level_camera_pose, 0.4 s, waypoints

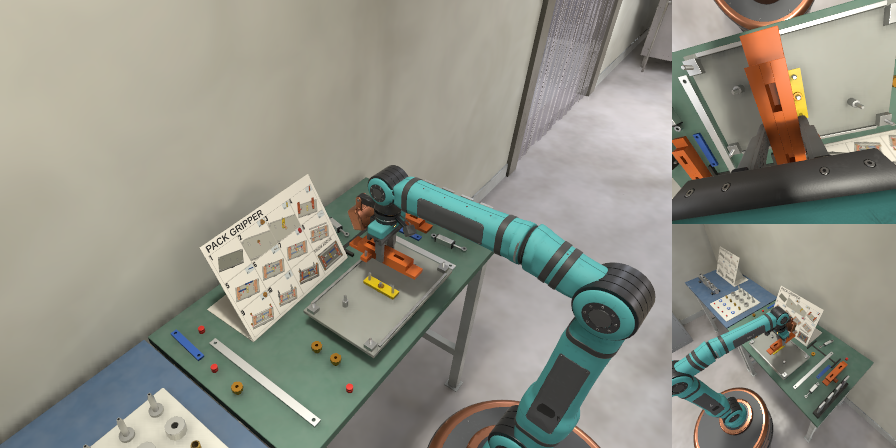R 117 959 1047, 0 100 -1, -64 -1 -77, 40. Base. Camera 1130, -1 63 77, 100 2 0
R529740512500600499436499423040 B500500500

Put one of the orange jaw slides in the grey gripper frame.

R548745530500600500436500423026
